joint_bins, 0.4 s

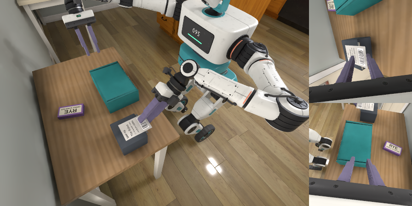R joints 100 37 -78 51 -61 97 -67, 587 -210 172, 0 57 -82, 100 -1 0, 38. L joints 104 54 -98 127 -126 75 -12, 538 199 91, 71 -1 -70, -70 1 -71, 38. Torso joints 211. Base. Camera 688 490 644, -33 -50 -80, -85 53 2

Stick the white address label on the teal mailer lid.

128 128 128 127 128 128 128 75 128 128 130 126 130 128 125 75 128 128 128 128
